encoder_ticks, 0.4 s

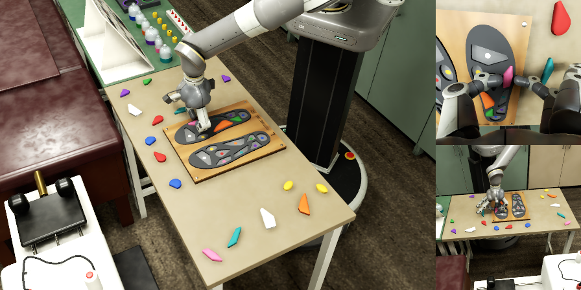R joints -18 68 -55 116 65 56 20, 462 -234 24, -3 -4 -100, -52 -85 5, 21, tips 0 -24 158, 30 120 161, 0 21 160, -30 124 158. Torso joints 818. Base. Camera 1303 375 986, -59 -37 -72, -52 85 -1
1845,2823,1420,3363,2783,2686,2279,21,0,-24,158,30,120,161,0,21,160,-30,124,158,818,0,0,2048

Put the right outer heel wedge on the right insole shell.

1867,2808,1373,3346,2723,2736,2321,38,0,-32,158,30,126,156,0,30,160,-30,124,157,818,0,0,2048
